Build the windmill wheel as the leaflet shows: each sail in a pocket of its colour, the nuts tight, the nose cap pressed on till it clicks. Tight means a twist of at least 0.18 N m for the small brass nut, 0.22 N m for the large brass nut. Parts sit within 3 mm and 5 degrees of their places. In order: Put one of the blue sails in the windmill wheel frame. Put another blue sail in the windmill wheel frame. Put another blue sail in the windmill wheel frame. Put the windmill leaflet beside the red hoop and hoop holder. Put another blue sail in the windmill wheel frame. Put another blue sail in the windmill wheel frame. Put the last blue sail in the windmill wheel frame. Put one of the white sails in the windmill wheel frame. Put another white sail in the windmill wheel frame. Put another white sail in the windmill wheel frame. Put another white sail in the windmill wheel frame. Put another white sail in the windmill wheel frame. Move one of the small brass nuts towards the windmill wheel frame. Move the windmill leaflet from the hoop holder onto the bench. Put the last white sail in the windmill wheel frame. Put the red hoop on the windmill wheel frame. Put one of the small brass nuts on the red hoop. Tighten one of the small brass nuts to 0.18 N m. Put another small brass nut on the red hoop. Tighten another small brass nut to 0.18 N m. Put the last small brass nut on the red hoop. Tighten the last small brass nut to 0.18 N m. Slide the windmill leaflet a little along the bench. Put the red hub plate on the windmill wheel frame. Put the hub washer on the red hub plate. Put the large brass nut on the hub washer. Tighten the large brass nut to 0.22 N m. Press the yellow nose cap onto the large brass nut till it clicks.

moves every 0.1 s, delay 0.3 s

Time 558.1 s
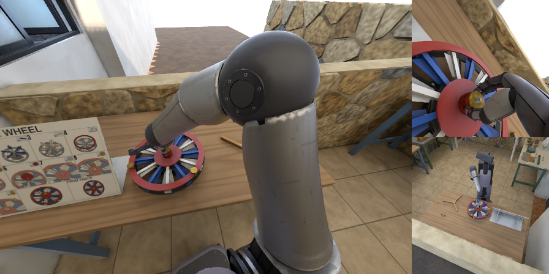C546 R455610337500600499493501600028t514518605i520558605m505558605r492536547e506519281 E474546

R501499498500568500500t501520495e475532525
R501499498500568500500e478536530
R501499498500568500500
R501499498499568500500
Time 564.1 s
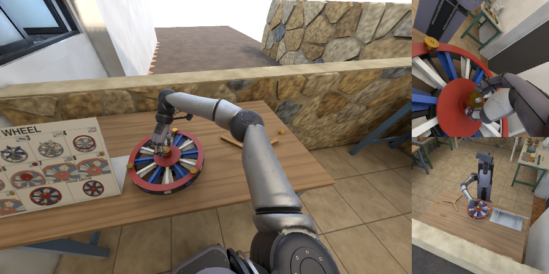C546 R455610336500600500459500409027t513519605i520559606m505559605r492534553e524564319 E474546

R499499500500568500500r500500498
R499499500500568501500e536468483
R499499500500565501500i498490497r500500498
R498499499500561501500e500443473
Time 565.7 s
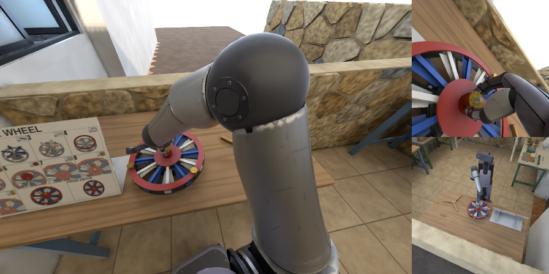C546 R455611337499600499502501600027t514518605i520558605m505558605r492536547e501520279 E474546

R501499499500568500500
R501499498500568500500e476538525
R500499498499568500500
R500499498499568500500
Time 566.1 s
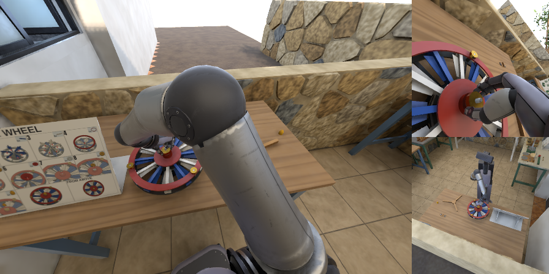C546 R455610336499600500571501570027t513518605i520557605m505558605r492536547e492529285 E474546

R500499498499565500500
R500499498500548499500
R500499498500527499500
hold
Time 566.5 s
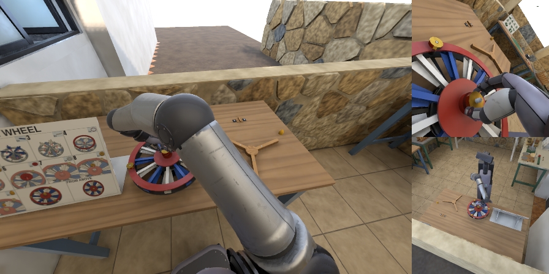C546 R455610336499600500600501500027t513518605i520558605m505558605r492536547e486542292 E474546

hold
hold
R500499499500500501500t501516496i499493498m500493497
Rt500506499i500497499m500497499
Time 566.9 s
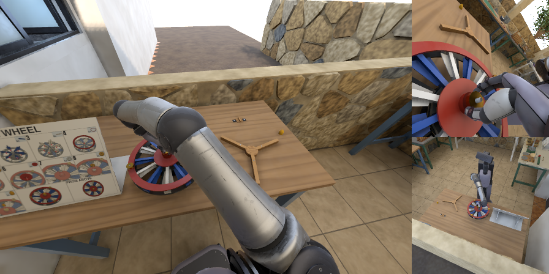C546 R455611336500600500594500467027t514518605i520558606m505558605r492536547e485546295 E474546

Rt500499500i500501500m500501500
R500499499500496500500t500498500i500502500m500502500
R499499499500477500500t500497500i500503500m500503500e503488494
R499499499500455500500t500496500i500504500m500504500
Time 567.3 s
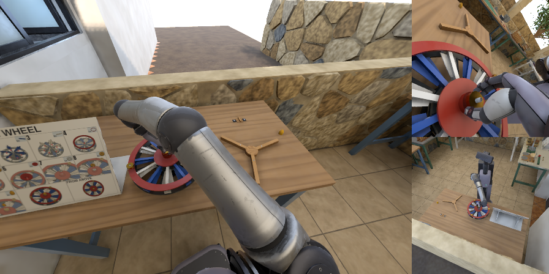C546 R455611336499600500594501467028t514518605i520558605m505559605r492536547e485546295 E474546

R500499499500438500500t500495500i500506500m500506500r500499503e512464481
R501499499500431500500t499497500m500504500r500499504e523460484
R500499499501429500500r500500505e531461488
R500498499500428500500t499500500r500499505
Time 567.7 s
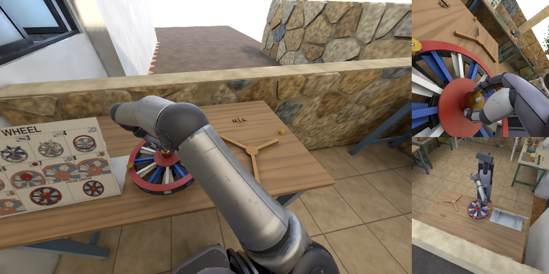C546 R455611336499600500600501505037t514513605i520563606m505564606r492535548e487540291 E474546

R499498499500428500500r500499504
R499498498500428500500e543471495
R499499498500429500500
R499500498500429500500r500500501e553485509
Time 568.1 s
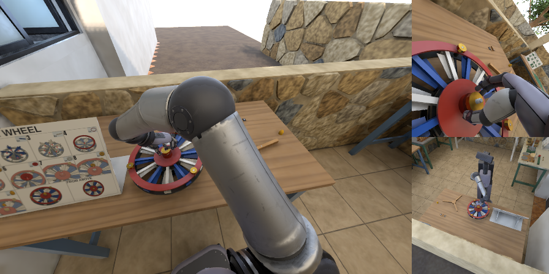C546 R455611337500600499565501576041t513512605i520566606m505566606r492534554e497527288 E474546

R499500498500428500500
R499500498500429501500
R500500499500434501500
R500499499500440501500
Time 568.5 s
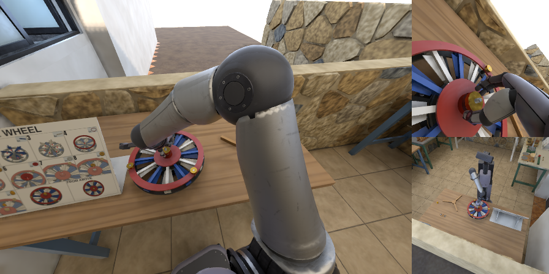C546 R455611337500600499499501600041t513512605i520566606m505566606r492534555e509522288 E474546

R499500500500445501500
R499499500500447500500
R500500501501447500500
R501499501501445500500
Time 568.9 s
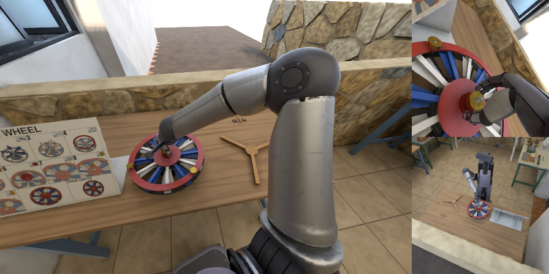C546 R454611336501600499426501567041t513512605i520566606m505566606r492534555e532527299 E474546

R501499501500442501500
R501499500500438501500
R500500499500433501500
R500500499500430501500e465538518
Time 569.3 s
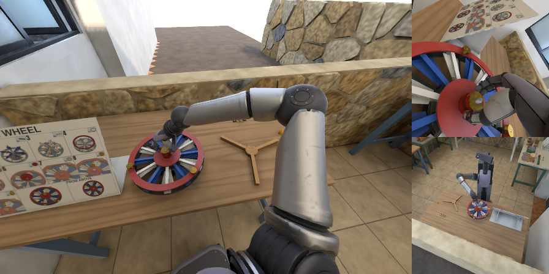C546 R454611336502600500402502521041t513512605i520566606m505566606r492534555e543542309 E474546

R499499498500428501500
R499499498499436501500
R499499497499456501500
hold
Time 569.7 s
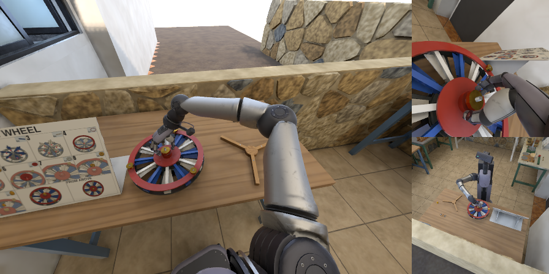C546 R455611336501600501420501440041t513512605i520566606m505566606r492534555e536561318 E474546

hold
hold
hold
Rt500503500i499497500m500497500
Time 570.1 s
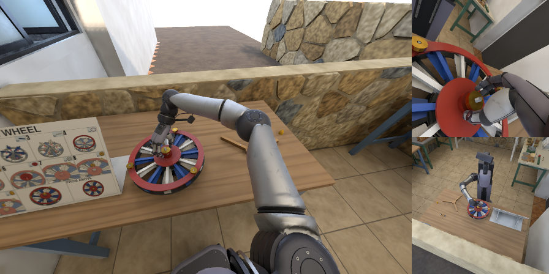C546 R455610336500600500448500415041t513512605i520566606m505566606r492534555e527564319 E474546

Rt500505500i499494500m500494500
Rt500505500
Rt500505500i500494500m500494500
Rt500505500i500494500m500494500
Rt500501499i500499499m500499499
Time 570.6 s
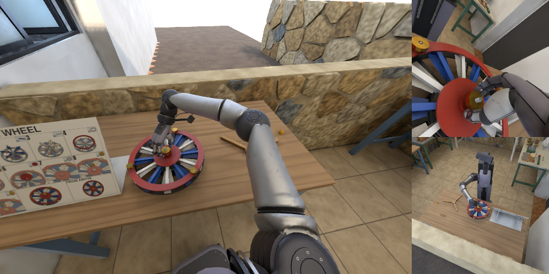C546 R455610336500600500448500414033t513516605i520561606m505561606r492534555e527564319 E474546

Rt501512497i499495498m500495497r500500499
R500499500501503500500t502523493i499490497m499490495r500500497
R500499500501521500500t503529491i499486497m499486495
R500499500501542499500t502527491i499486496
R500499499500558500500i498485496m500486495r500500498e549486493
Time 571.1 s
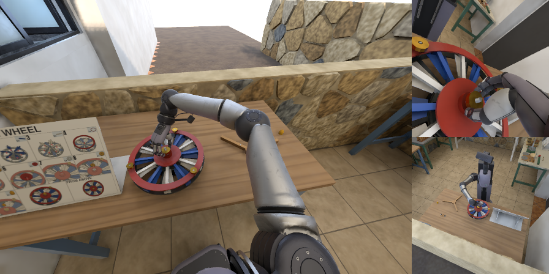C546 R455611336500600500448500415029t513518604i520560605m506560605r492534555e527564319 E474546

R500499499500565500500t503526491r500500498
R500499499500567501500t504526491r500500498
R499499499500567501500
R499499498500563501500t505526491r500500498
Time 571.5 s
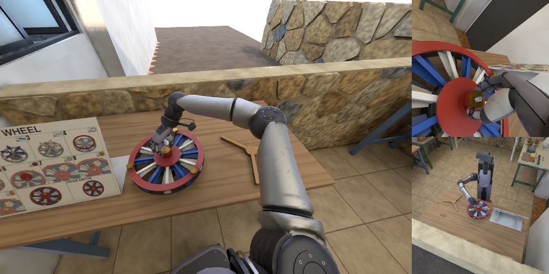C546 R455611336502600501411502454026t511520604i521559605m505558605r492534551e539559317 E474546

R499499498500558501500
R499499498500555501500
R499499498500554500500t506527490r500501498e444428449
R500499499500555500500
